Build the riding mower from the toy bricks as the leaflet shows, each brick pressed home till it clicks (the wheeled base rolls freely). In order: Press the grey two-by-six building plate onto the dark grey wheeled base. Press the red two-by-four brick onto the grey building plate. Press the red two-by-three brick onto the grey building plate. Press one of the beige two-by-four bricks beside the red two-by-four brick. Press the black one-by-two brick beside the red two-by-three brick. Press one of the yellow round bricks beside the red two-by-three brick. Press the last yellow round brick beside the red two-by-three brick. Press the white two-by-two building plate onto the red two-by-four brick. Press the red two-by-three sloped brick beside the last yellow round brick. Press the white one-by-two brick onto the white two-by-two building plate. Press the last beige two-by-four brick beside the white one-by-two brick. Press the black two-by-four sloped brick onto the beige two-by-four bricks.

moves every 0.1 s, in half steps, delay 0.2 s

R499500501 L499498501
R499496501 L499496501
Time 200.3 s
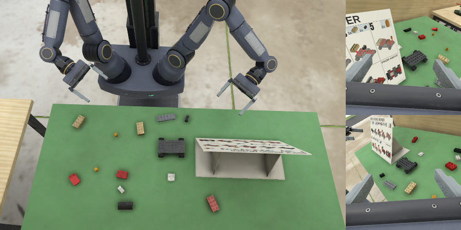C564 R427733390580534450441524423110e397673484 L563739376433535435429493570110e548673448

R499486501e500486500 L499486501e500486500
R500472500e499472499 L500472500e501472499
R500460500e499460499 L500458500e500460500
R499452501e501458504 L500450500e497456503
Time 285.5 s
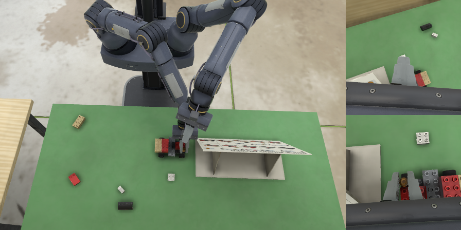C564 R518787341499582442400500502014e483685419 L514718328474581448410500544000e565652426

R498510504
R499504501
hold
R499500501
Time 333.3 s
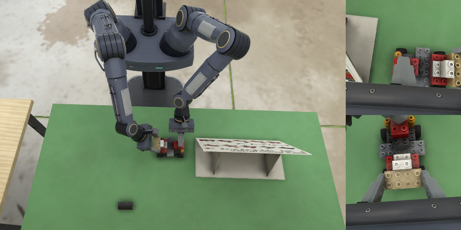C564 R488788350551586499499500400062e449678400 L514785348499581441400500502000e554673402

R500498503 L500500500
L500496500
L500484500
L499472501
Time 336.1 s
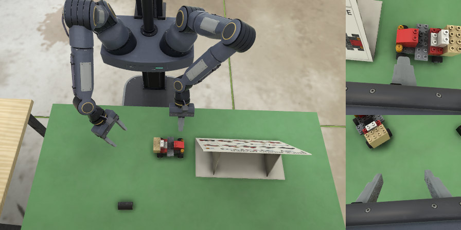C564 R445764349545586475451500413074e427653413 L514781365499581441400500502000e558668407

R390514501500530500500
R398524501501530501500
R428536501500526503500
R459544502499520501500
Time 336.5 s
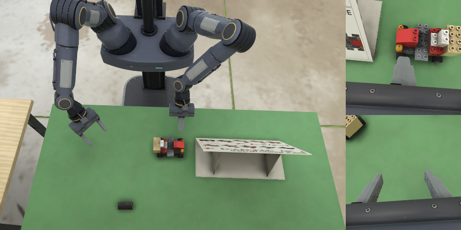C564 R422765349538585465432500426074e417653413 L514781365499581441400500502000e558668407

R481532503
R496510501500504500500
R501498501
hold
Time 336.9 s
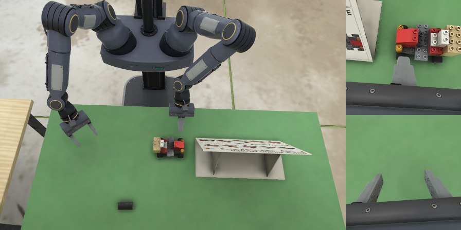C564 R411773349533586460423500437074e411657410 L514781365499581441400500502000e558668407

B500501501
B503505509
B507514524
B512525541
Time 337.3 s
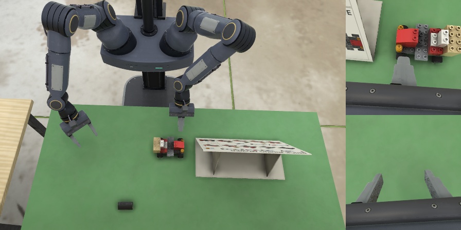C564 R411773349532586460422500437074e412657410 L514781365499581441400500502000e558668407

B516534555
B518540565
B519544571
R500498503 B519543570
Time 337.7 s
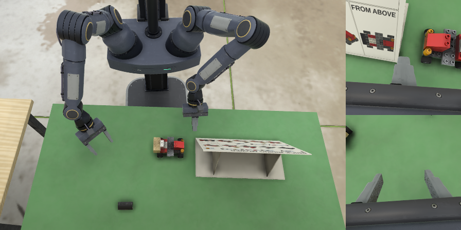C564 R435773339537586464429500429074e429657400 L536781365505581442400500491000e575668411

B518540566
B515533555
B511525541
B506514523
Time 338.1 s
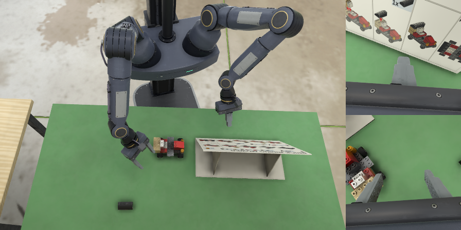C564 R483773326543586472445500417074e465657385 L577781372516581444404500472000e606668425

hold
hold
hold
hold
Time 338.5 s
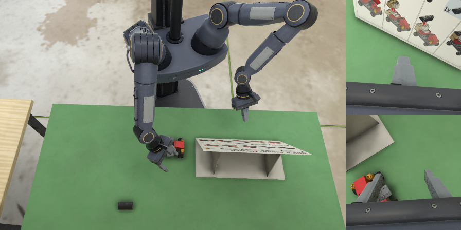C564 R503773324545586475452500412074e480657381 L593781378521581445407500464000e617668433

hold
hold
hold
R478506482501514501503
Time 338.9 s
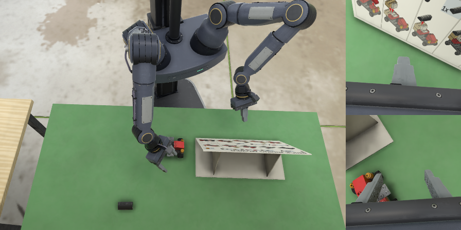C564 R502773324545586475452500412074e480657381 L592781378521581445407500464000e617668433

R456516464501526501505
R441522451503534503500
R437522449503538503503
R437520449501538504500
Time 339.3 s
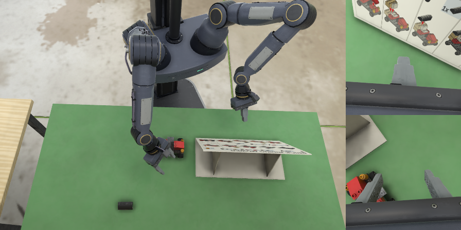C564 R498774321542586472444500417079e480658380 L592781378521581445407500464000e617668433

R437522449501538504503
R437520449503538503500
R437522449503538503500
R437522449503538503500
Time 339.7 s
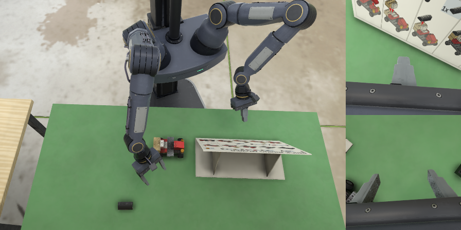C564 R485779309531588464424500435085e480664375 L592781378521581445407500464000e617668433

R438522451503538503500
R438520451504538502500e521556475
R440520452504538502503e521560475
R437522452504538502500e514564477
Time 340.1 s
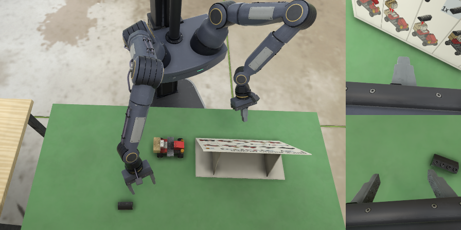C564 R474784300520589460411500455085e482673370 L592781378521581445407500464000e617668433

R437522452501538501500e508568476
R441520456501536501500
R452516463503532500500
R468510477503520500500
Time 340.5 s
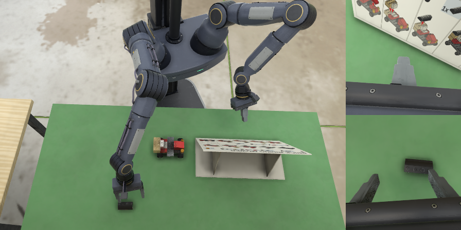C564 R461789289508591459402500481088e485686365 L592781378521581445407500464000e617668433

hold
hold
hold
hold
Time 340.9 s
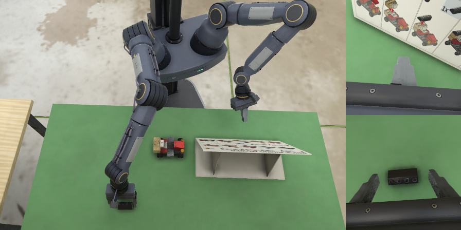C564 R452792282500592460400500499088e484694363 L592781378521581445407500464000e617668433

hold
R501496501
hold
hold
hold
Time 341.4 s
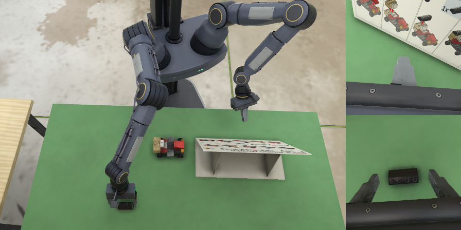C564 R453792282500592460400500499088e484694363 L592781378521581445407500464000e617668433

R501514499
R502532496497500500500
R502538496
R500532500
R501522501500500500500
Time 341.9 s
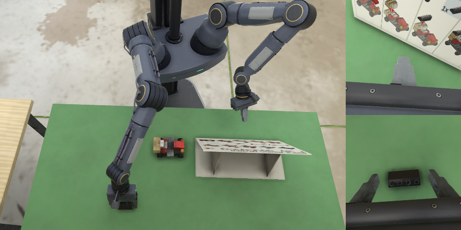C564 R453796282500591459400500499088e484697362 L592781378521581445407500464000e617668433

R500518503
R500510503
hold
hold
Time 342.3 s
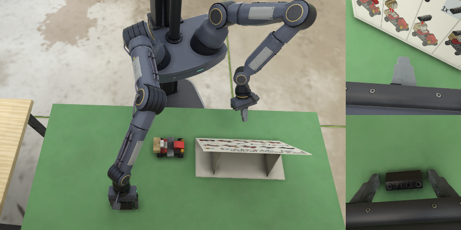C564 R453801281500591459400500499088e483701361 L592781378521581445407500464000e617668433

R501498501500500500460
R501498501500500500460
R499498501500500500460
R499498501500500500460
R499498501500500500460
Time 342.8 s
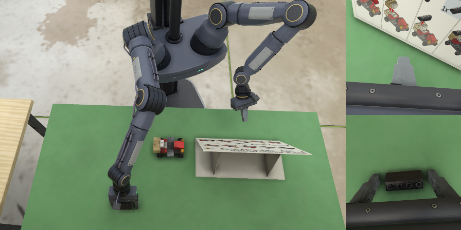C564 R453801281500591459400500499081e483701361 L592781378521581445407500464000e617668433

R500498503500500500490
R500498503500500500490
R500498503500500500490
hold
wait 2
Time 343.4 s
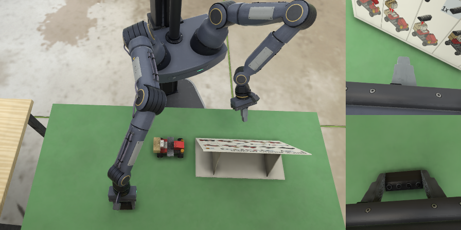C564 R453801281500591459400500499062e483701361 L592781378521581445407500464000e617668433

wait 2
R504474510499502499500 L476482503496504498500
R508452517494506497500 L450468505492508497500
R513448523490516493500 L420468508487510495500
R516464526489526488500 L398478510486512497500
R517474528486532485500e515454516 L382488508485514495500
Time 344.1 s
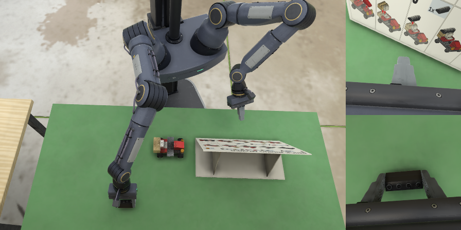C564 R454795283500590457400502502062e484696362 L585777378520579442405500468000e615667432

R514478530486534485500e511454517 L382492505485514495500
R516478532488536487500e502454517 L382496502483512496500
R517480533489536488500e498454518 L383498496485512498500
R517482536491536487500e502462517 L385502486485514498500
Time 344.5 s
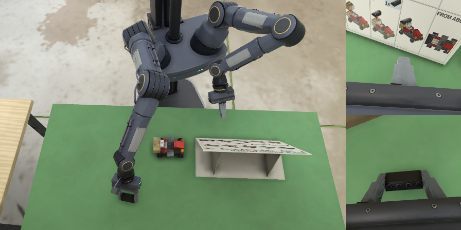C564 R458790289499586449404513525062e486685366 L562774379517571432403500477000e606673418

R517484539491536487500 L385504478483514496500
R518484540493536487500 L387508468482514498500
R519486542496536490500 L393512460483514499500
R521486543498538489500 L395516450483514499500
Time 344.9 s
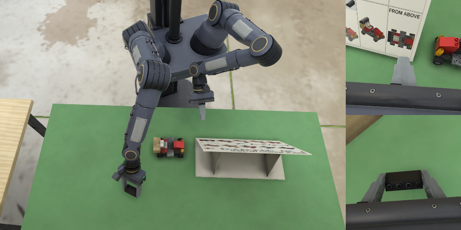C564 R461787296493583444415524547062e487676370 L538775375511563423401501486000e587683404

R519488545499538490500 L398518445485514498500
R518486546502538490500 L403522445486514499500e424540485
R521488549502538490500 L409528445484514501500e428544490
R522488550503538492500 L431538460487510501500
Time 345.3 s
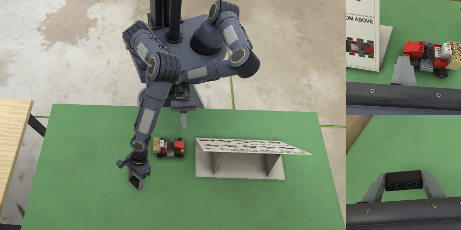C564 R465784305484583446433531567062e496672375 L516779364504553416400501495000e569692397

R525488553506538492500 L454542474493506501500
R525486553510538493500 L481526488
R526486558512538495500
R526486561514536495500
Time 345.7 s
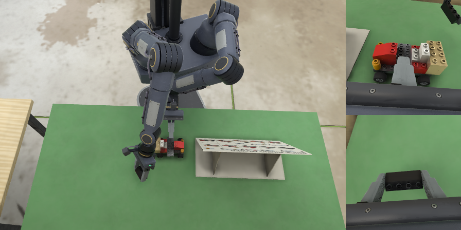C564 R469782315476586455456532584062e497665380 L503787357499547412400500501000e556702396

R530486565516534496500
R531486569518534499500
R534486575523532501500
R537486582525528504500
